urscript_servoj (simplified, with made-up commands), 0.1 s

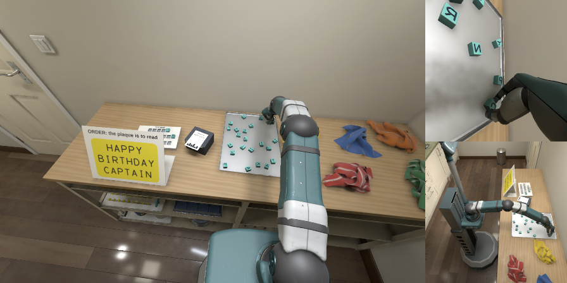R joints 5 67 54 25 -51, 812 -85 23, 10 -48 -87, 81 55 -21, 8, tips 15 31 125, 15 63 126, 6 44 74. Torso joints 620. Base. Camera 16 182 747, 63 7 -77, 12 -99 0
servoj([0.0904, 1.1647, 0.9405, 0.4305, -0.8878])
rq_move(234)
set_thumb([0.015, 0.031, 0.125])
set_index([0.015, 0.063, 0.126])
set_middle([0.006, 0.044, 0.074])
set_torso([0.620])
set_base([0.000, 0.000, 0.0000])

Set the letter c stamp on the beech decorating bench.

servoj([0.0902, 1.1603, 0.9419, 0.4336, -0.8876])
rq_move(255)
set_thumb([0.016, 0.041, 0.121])
set_index([0.017, 0.053, 0.122])
set_middle([0.006, 0.044, 0.072])
set_base([0.000, 0.000, 0.0001])
